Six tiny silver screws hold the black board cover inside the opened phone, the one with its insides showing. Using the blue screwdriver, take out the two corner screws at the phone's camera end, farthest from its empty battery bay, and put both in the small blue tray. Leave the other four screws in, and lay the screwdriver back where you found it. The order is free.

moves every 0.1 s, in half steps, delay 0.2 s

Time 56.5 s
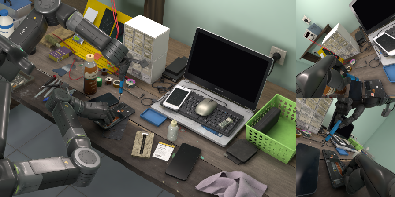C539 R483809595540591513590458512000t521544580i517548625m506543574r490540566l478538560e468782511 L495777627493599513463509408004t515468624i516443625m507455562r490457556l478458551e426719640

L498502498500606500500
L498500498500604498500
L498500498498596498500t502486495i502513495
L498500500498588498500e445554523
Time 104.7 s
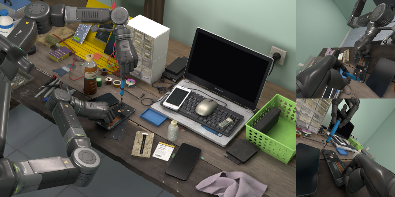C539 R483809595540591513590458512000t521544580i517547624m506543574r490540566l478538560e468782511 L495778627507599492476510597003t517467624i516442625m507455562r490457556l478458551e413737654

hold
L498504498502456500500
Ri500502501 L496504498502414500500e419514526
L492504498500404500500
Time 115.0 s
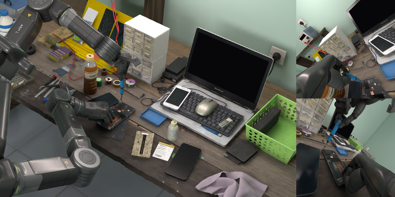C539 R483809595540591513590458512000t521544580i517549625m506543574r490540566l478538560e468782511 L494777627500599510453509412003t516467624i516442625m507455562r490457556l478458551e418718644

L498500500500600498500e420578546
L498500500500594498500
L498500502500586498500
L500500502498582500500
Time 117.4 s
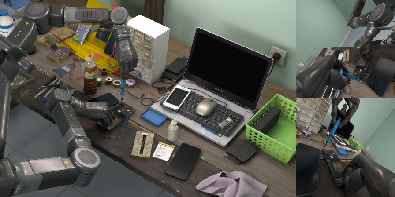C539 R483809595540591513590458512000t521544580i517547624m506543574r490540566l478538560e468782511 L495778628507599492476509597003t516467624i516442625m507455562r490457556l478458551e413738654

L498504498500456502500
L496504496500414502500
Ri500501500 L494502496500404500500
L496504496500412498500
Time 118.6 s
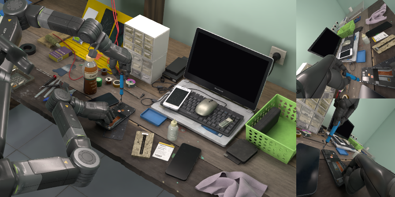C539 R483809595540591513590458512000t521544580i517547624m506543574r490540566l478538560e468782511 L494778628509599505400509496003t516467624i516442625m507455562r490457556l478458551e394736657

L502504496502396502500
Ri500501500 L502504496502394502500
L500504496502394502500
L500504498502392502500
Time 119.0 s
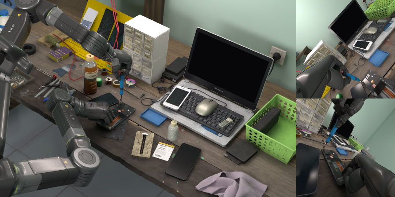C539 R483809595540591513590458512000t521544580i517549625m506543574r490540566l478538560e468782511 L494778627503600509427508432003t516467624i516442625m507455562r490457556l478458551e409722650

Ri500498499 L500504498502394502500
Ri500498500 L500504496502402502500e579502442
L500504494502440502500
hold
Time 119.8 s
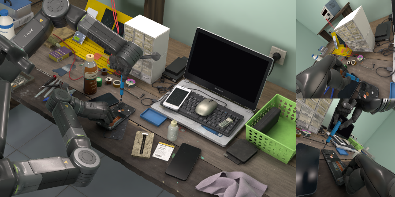C539 R483809595540591513590458512000t521544580i517549625m506543574r490540566l478538560e468782511 L495778627493599509522510403003t516467624i516442625m507455562r490457556l478458551e435715631

L492502496498500502500
Ri500498499 L490502496
L492502496
Ri500498499
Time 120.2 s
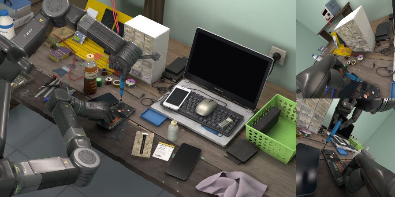C539 R483809595540591513590458512000t521544580i517548625m506543574r490540566l478538560e468782511 L494778627493599508522510403003t516467624i516442625m507455562r490457556l478458551e434715631

Ri500501500
Ri500502501
hold
Ri499502501
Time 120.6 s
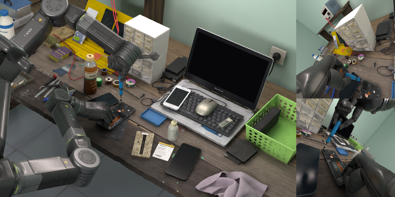C539 R483809595540591513590458512000t521544580i517547624m506543574r490540566l478538560e468782511 L493778626493599508522509403003t516467624i516442625m507455562r490457556l478458551e434715632

Ri500498499 L500500498
L502500498
hold
Ri500502501 L500502498
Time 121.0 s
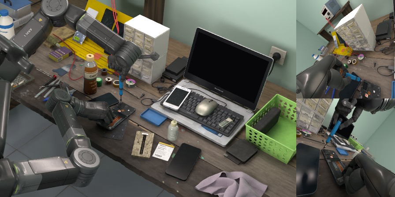C539 R483809595540591513590458512000t521544580i517549625m506543574r490540566l478538560e468782511 L493778626492599508522509403003t516467624i516442625m507455562r490457556l478458551e434715632

hold
hold
Ri500499500 L498500498
L500500500
hold
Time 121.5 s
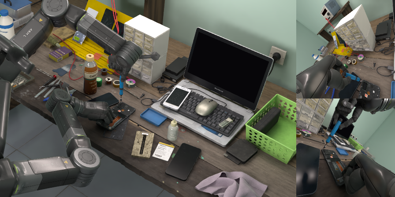C539 R483809595540591513590458512000t521544580i517549625m506543574r490540566l478538560e468782511 L494778627492599508522509403003t516467624i516442625m507455562r490457556l478458551e434715631

L498500498
L498498498
L498498498
L498498498t501487496i502514495
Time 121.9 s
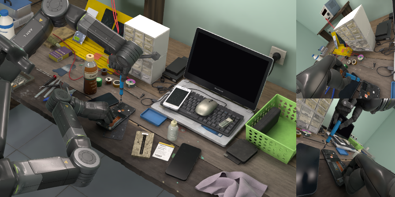C539 R483809595540591513590458512000t521544580i517548625m506543574r490540566l478538560e468782511 L494778627492599508522509403003t516467624i516442625m507455562r490457556l478458551e434715631

L498498496
hold
L498498498
L498496498
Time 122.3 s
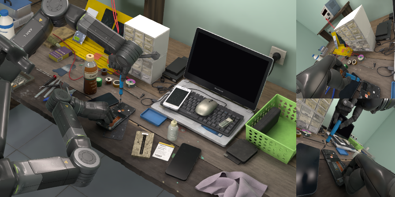C539 R483809595540591513590458512000t521544580i517548625m506543574r490540566l478538560e468782511 L494777627492599508522509403003t516467624i516442625m507455562r490457556l478458551e434715631

hold
L500496498
hold
L498496498
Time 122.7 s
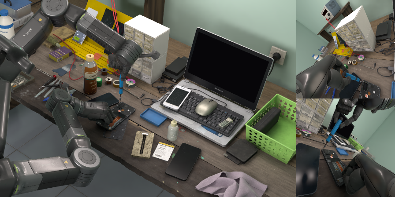C539 R483809595540591513590458512000t521544580i517548625m506543574r490540566l478538560e468782511 L494777627492599508522509403003t516467624i516442625m507455562r490457556l478458551e434714631

L498496498
L498496498
hold
hold
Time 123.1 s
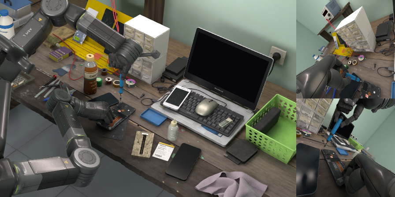C539 R483809595540591513590458512000t521544580i517548625m506543574r490540566l478538560e468782511 L494776627492599508522509403003t516467624i516442625m507455562r490457556l478458551e434714631

hold
L498502496500538500500
L498504496500576500500
L494502496500592500500e430508555
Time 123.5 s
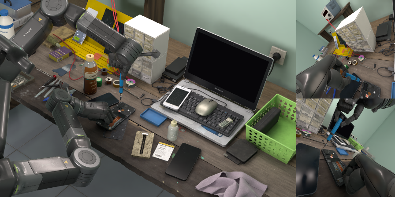C539 R483809595540591513590458512000t521544580i517548625m506543574r490540566l478538560e468782511 L494776627493599508520509402003t516467624i516442625m507455562r490457556l478458551e434714631

L496502496500594500500
L498504496500594500500
L498504498500592500500
L496502498500592500500
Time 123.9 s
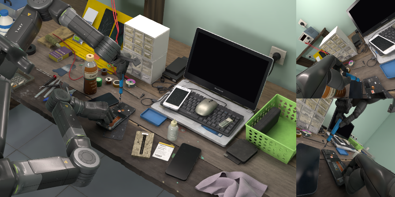C539 R483809595540591513590458512000t521544580i517548625m506543574r490540566l478538560e468782511 L494776627499599511454509412003t516467624i516442625m507455562r490457556l478458551e420715641

L496502498498594498500e412572554
L496502500498594498500
L498504502500588498500
L500500500500554498500
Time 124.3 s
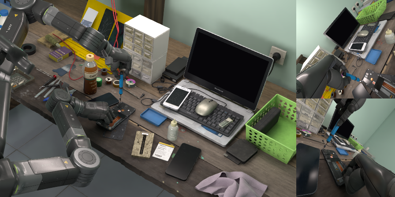C539 R483809595540591513590458512000t521544580i517548625m506543574r490540566l478538560e468782511 L493777626505599509408508461003t516467624i516442625m507455562r490457556l478458551e403726653

hold
hold
L498500498
hold
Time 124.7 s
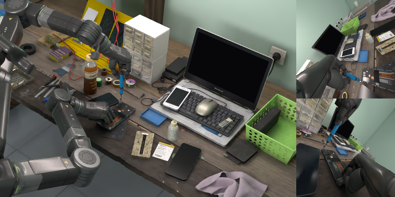C539 R483809595540591513590458512000t521544580i517548625m506543574r490540566l478538560e468782511 L494777627509599507401509493003t516467624i516442625m507455562r490457556l478458551e395734657

hold
L500502500
L500504502
L500504502500502500500
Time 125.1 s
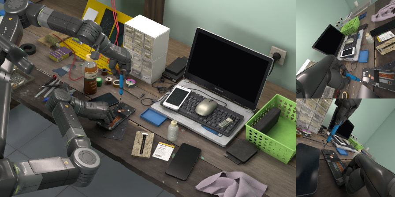C539 R483809595540591513590458512000t521544580i517548625m506543574r490540566l478538560e468782511 L494777627509599507401509492003t516467624i516442625m507455562r490457556l478458551e395735657

L498504500
L498506498500500500500
L498508496
hold
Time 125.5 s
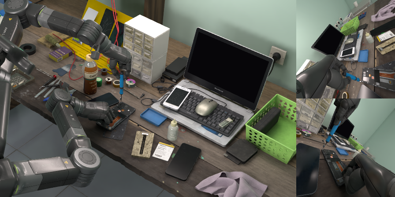C539 R483809595540591513590458512000t521544580i517548625m506543574r490540566l478538560e468782511 L494778627509599507401509493003t516467624i516442625m507455562r490457556l478458551e394735657

hold
hold
L500498498
L500494498
hold
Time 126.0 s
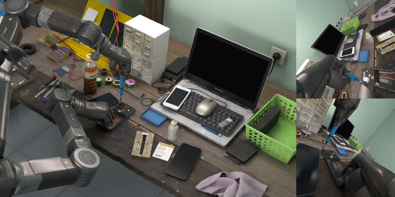C539 R483809595540591513590458512000t521544580i517548625m506543574r490540566l478538560e468782511 L494778627509599507401509493003t516467624i516442625m507455562r490457556l478458551e394735657

hold
hold
hold
hold
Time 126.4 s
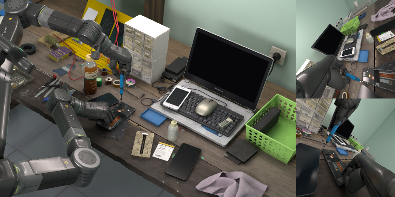C539 R483809595540591513590458512000t521544580i517548625m506543574r490540566l478538560e468782511 L494777627508599507401509493003t516467624i516442625m507455562r490457556l478458551e395735657

L498500498
hold
hold
hold
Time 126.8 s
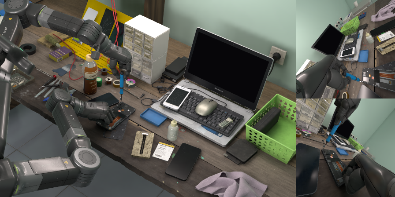C539 R483809595540591513590458512000t521544580i517548625m506543574r490540566l478538560e468782511 L494777627509599507401509493003t516467624i516442625m507455562r490457556l478458551e395735657

hold
hold
hold
hold
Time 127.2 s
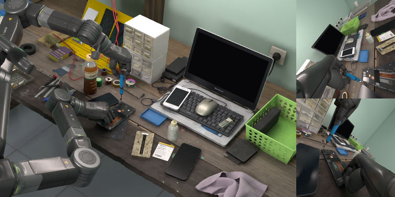C539 R483809595540591513590458512000t521544580i517548625m506543574r490540566l478538560e468782511 L494777627509599507401509493003t516467624i516442625m507455562r490457556l478458551e395735657

L500500498
L500502498
L500504498
L498506498
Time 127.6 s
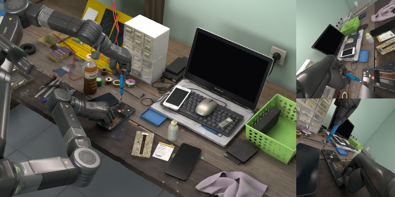C539 R483809595540591513590458512000t521544580i517548625m506543574r490540566l478538560e468782511 L494777627509599507401509493003t516467624i516442625m507455562r490457556l478458551e395735657

L498506498
L498506498
hold
hold
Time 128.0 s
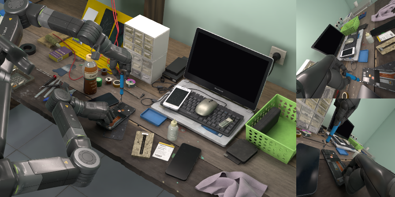C539 R483809595540591513590458512000t521544580i517548625m506543574r490540566l478538560e468782511 L494778627509599507401509493003t516467624i516442625m507455562r490457556l478458551e395735657

L498502498
Ri500499500 L498500498
L500498498
L500496498
L498494498
Ri500501500 L498492498
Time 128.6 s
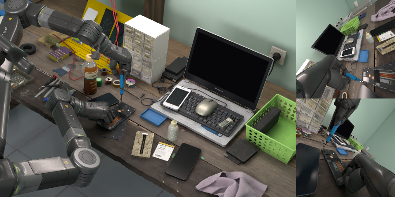C539 R483809595540591513590458512000t521544580i517547624m506543574r490540566l478538560e468782511 L494778627509599507401509493003t516467624i516442625m507455562r490457556l478458551e395735657

L498492496
L498492496
L498494498
Ri500502501
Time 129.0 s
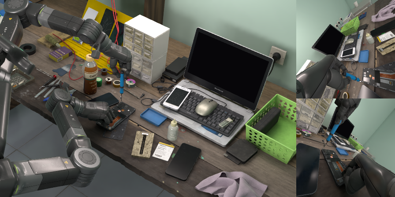C539 R483809595540591513590458512000t521544580i518546624m506543574r490540566l478538560e468782511 L494776627509599507401509493003t516467624i516442625m507455562r490457556l478458551e395734657

hold
hold
R498478498 L500492498
R498456498i499501500e504470508 L498484496
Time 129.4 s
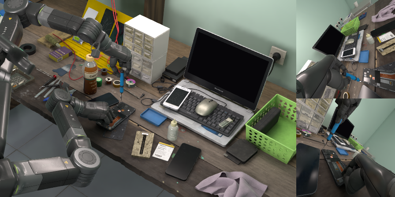C539 R483809595540591513590458512000t521544580i518546624m506543574r490540566l478538560e468782511 L494776627509599507401509493003t516467624i516442625m507455562r490457556l478458551e395734657

R498446498e508454510 L498482496e502498500
R498452498e510450508 L498486496
R498472498e506466506 L498494498
Ri500502501 L500496498
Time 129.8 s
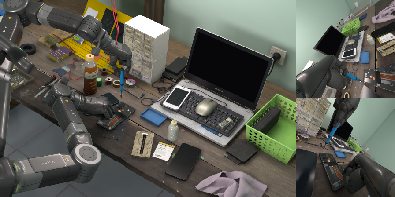C539 R483801595540591513590458512000t521544580i517546624m506543574r490540566l478538560e470777512 L494773627509599507401509493003t516467624i516442625m507455562r490457556l478458551e395733657

hold
hold
hold
hold
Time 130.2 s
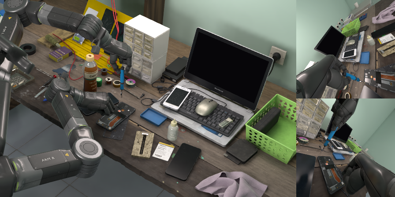C539 R483798595540591513590458512000t521544580i518547624m506543574r490540566l478538560e471773512 L494772627509599507401509493003t516467624i516442625m507455562r490457556l478458551e395733657

Rt499501508i498509502
Rt498493527i497528504
Rt495470542i497541503l501500499
Rt495451535i499549498l501501499
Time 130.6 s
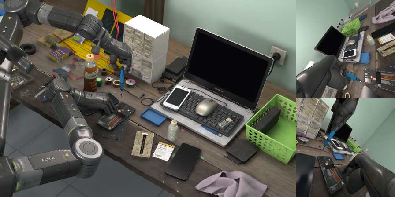C539 R483798595540591513590458512000t521544582i517549625m506543574r490540566l478538560e471773512 L494772627509599507401509493003t516467624i516442625m507455562r490457556l478458551e395733657

Rt496451517i500537495
Rt499471502
Rt499487498
Rt500495499
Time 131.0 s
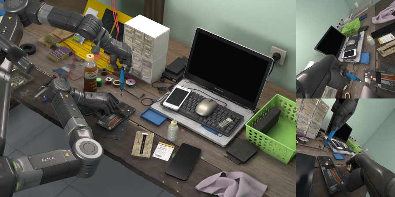C539 R483798595540591513590458512055t516501625i515598626m506543574r490540566l478539559e471773512 L494772627509599507401509493003t516467624i516442625m507455562r490457556l478458551e395733657

R502500498t500505501i500497501 L500500496
R518498499506498506500t500512501i500491502e511488487 L510500492500504500500
R536498498515496511500t500512501i500489502e523478473 L523498485500508500500
R546496498517496515500t500511500i500488501e526474465 L529498481500510500500
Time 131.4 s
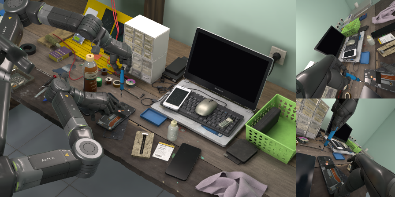C539 R483798595540591513590458512070t515490624i515605624m506543574r490540566l478539559e471773512 L494772627509599507401509493003t516467624i516442625m507455562r490457556l478458551e395733657

R546496498517496515500t500510500i500489500e524474465 L529496479500512500500
R544496500517496515500t500511500i500491500e522474465 L527496481500512500500
R544496500517494515500t500512500i500491500e520478465 L527498481500510500500
R544496498517494515500t500510500i500490500e518488465 L529498481500510500500
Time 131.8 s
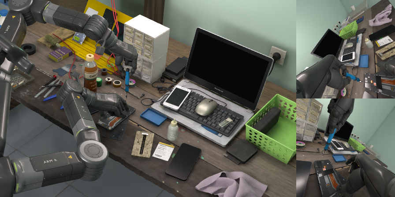C539 R491797596531592524593466511047t515505625i515590626m506543574r490540566l478539559e476769505 L500771624509599506400509500003t516467624i516442625m507455562r490457556l478458551e400729655

R544496498519496515500t500509500i500490500e517488467 L529498481500510500500
R546496500519496515500t500509500i500489500e515482469 L529496481500510498500
R544496500517494513500t500509500i500487500e513478471 L527496481500510498500
R544498498517496513500t500510500i500486500e511482473 L527496481500510500500
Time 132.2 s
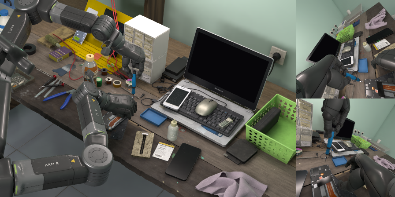C539 R501796596519591536596476510028t515517625i515578626m506543574r490540566l478539559e480766498 L507771620508600505401508508003t516467624i516442625m507455562r490457556l478458551e407726652

R544498498517496515500t500509499i500492499e507494478 L527498481502510500500
R546498498517496515500t500504499i500495499e505504480 L529498481502512500500
R544498498517494515500t500500499i500497499e505498482 L529498481500512500500
R544498500517494513500t500503499i501493498m500500499r500501499e505490486 L527498481500510498500
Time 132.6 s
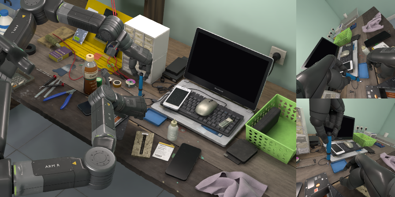C539 R510795597508588547598485511010t515529625i515563626m506543574r490540566l478539559e482762492 L513770617509599505401508515003t516467624i516442625m507455562r490457556l478458551e413724649

R544496500517496513500t500500501i500499500m500500501r500501500e504494490 L527496481500510498500
R542498500517496515500t500501500i500499500m500500501e502508494 L527496481500510500500
R540498500517496515500t500508498i501493498m500500498r500500498l501500499e500512498 L525496481500510500500
R526500497t500502500i500501500m500500499r500499500l501500500 L515498487
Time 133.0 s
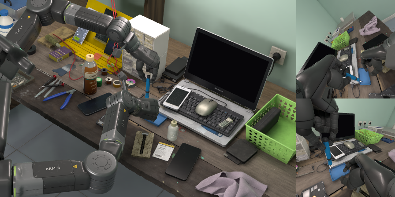C539 R519795598497582558599494514004t515531624i516558624m506543574r490540566l478539559e483762488 L519769613509599504403508523003t516467624i516442625m507455562r490457556l478458551e419724646

R508498498504500502500t501507499i501495499m500500498r500500499l500500499
Rt500497502i499507502m500500501r500500501l500500501
Rt500497501m500500501
hold
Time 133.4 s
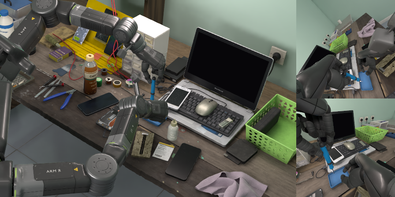C539 R525794599490577563599500516000t515535623i516557624m506543573r490540565l479539559e483764487 L524769610509599504404508528003t516467624i516442625m507455562r490457556l478458551e423723644

hold
R498502498
hold
R496504500 L498502498
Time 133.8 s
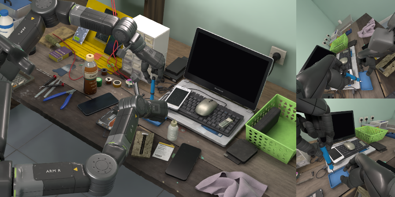C539 R525794599490577564599500515005t515532624i516561625m506544574r490540566l479539560e483764487 L523769611510599504404508528003t516467624i516442625m507455562r490457556l478458551e423723644

R494518510e497492516 L498508498
R495530522e493490526 L498514498
R493532526e489500533 L498514498
R493534524e487512533 L498514498
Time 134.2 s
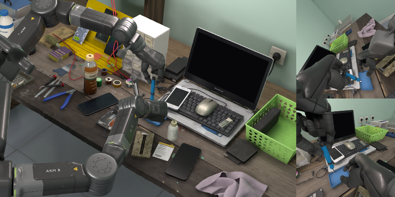C539 R525796600490577563599500515005t515532624i516561625m506544574r490540566l479539560e483764488 L523769610510599504404508528003t516467624i516442625m507455562r490457556l478458551e423724645

R493534524e487516533 L498512498
R493536524 L498514498
R495532522 L498510498
R495522516 L498506496500502500500
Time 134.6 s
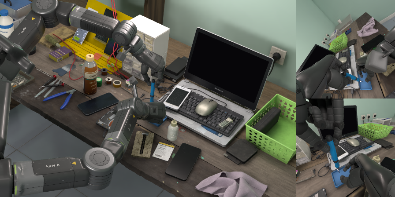C539 R524803606490577563599500515005t515532624i516561625m506544574r490540566l479539560e481765495 L523772611510599504404508527003t516467624i516442625m507455562r490457556l478458551e423724645

R496512506 L498504496
hold
hold
hold
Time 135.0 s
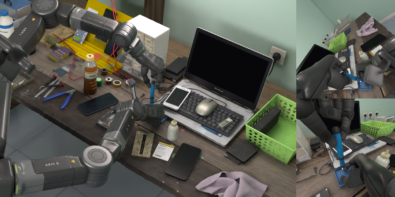C539 R523808610490577563599500515005t515532624i516561625m506544574r490540566l479539560e479768499 L523774611509599503404508528003t516467624i516442625m507455562r490457556l478458551e423725645

hold
hold
R496498498
hold
